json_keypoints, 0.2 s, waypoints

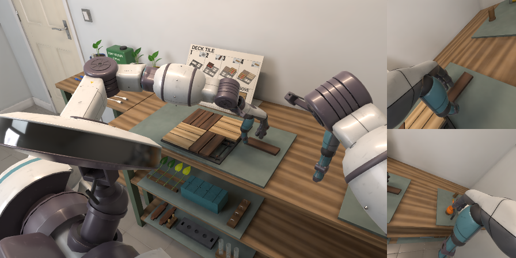R 644 -265 276, 0 0 -100, 97 -26 0, 119, tips 21 -14 152, 30 130 154, 6 130 155. L 835 98 72, 0 1 -100, -96 29 0, 50, tips 21 -23 154, 30 -93 155, 6 -93 155. Base. Camera 56 -382 753, 56 59 -57, 70 -72 -6
{"right": {"points": [644.0, -264.4, 395.6, 577.0, -246.3, 275.5, 711.2, -282.7, 275.7], "thumb": [21.3, -13.6, 151.9], "index": [29.9, 129.6, 153.6], "middle": [5.7, 130.3, 154.5]}, "left": {"points": [835.4, 97.2, 192.1, 801.8, 108.5, 72.3, 868.4, 88.0, 72.0], "thumb": [21.1, -22.9, 153.5], "index": [29.9, -92.9, 154.7], "middle": [5.7, -93.1, 154.9]}, "base": [0.0, 0.0, 0.000]}

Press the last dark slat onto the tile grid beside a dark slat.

{"right": {"points": [644.3, -264.5, 396.5, 577.4, -246.3, 276.4, 711.6, -282.7, 276.7], "thumb": [21.2, -13.5, 151.9], "index": [30.0, 129.5, 153.6], "middle": [5.7, 130.2, 154.5]}, "left": {"points": [849.8, 84.0, 191.8, 815.7, 89.3, 71.7, 885.0, 80.8, 71.9], "thumb": [21.2, -23.4, 153.5], "index": [29.9, -92.2, 154.7], "middle": [5.7, -92.4, 154.8]}, "base": [0.1, 0.0, 0.000]}
